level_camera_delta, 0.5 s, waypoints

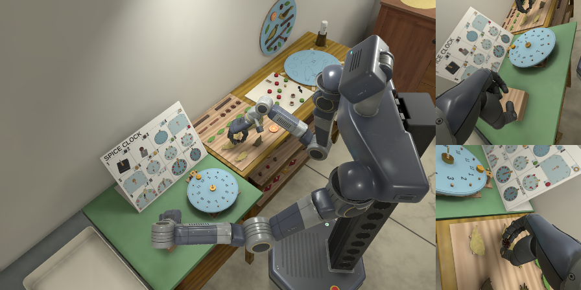R 17 1225 1019, 0 100 0, -100 0 -3, 16, tips 15 32 124, 24 63 125, 6 63 125, -10 42 56, -22 42 51. L -216 1139 540, 0 100 0, 6 0 -100, 9, tips 17 -30 106, 18 -64 108, 7 -44 74, -10 -40 66, -21 -39 60. Base. Camera 1296, -5 77 63, 100 7 0

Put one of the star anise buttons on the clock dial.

R463493384500493500485t501512496i499493498m500493497r500500500l500500500 L500500500500500500501t500500500i500500500m500500500r500500500l500500500 B500500500
